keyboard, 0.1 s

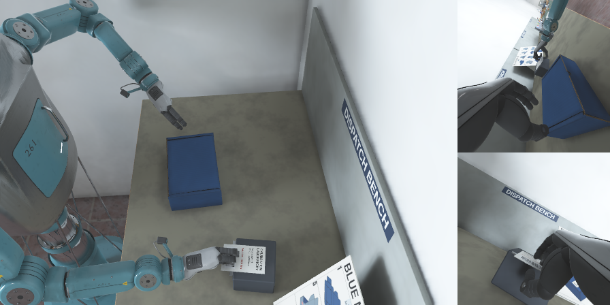R -26 977 457, 69 67 28, 71 -70 -7, 14, tips 17 26 106, 17 68 107, 6 44 74. L -196 891 894, 47 88 -3, -44 27 86, 44, tips 15 -17 124, 21 -76 126, 4 -76 125. Base. Camera 1046, -3 76 65, 100 3 0

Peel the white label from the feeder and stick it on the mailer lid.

R> x2 thumb 0 2 0 index 0 -3 0 L> x1
